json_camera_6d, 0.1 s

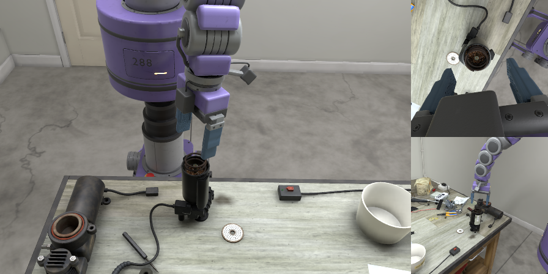R -19 2 686, -13 78 61, -56 -56 61, 80. Camera 677, 3 -75 -66
{"arm": {"position": [-0.019, 0.002, 0.686], "rotation": [-0.818, 0.262, -0.513, -0.561, -0.563, 0.607], "gripper": 0.080}}

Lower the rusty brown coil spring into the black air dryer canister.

{"arm": {"position": [-0.023, -0.039, 0.679], "rotation": [-0.817, 0.261, -0.514, -0.562, -0.563, 0.607], "gripper": 0.094}}
